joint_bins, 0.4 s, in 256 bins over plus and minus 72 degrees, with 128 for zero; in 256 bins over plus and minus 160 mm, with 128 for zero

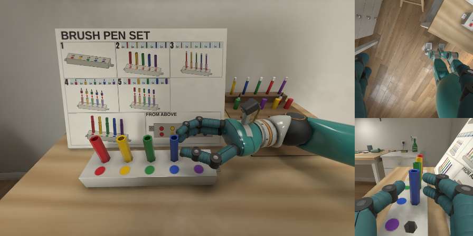R joints 2 42 -20 102 133 -51 -11, 344 -124 83, 26 97 -2, 97 -26 2, 26, tips 0 -22 146, 12 21 147, -12 21 147. L joints 5 130 22 107 -46 93 -61, 314 358 418, 0 -1 -100, 1 -100 1, 126, tips 0 75 145, 12 -74 147, -12 -74 147. Torso joints 487. Base. Head -24 37. Camera 188 -35 278, 73 -33 -60, -41 -91 0

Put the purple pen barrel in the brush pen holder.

103 153 143 158 124 162 146 53 128 128 128 128 128 128 128 128 128 128 128 128 128 128 128 128 255 128 128 128 128 128 128 128 128 128 128 128 128 128 128 128
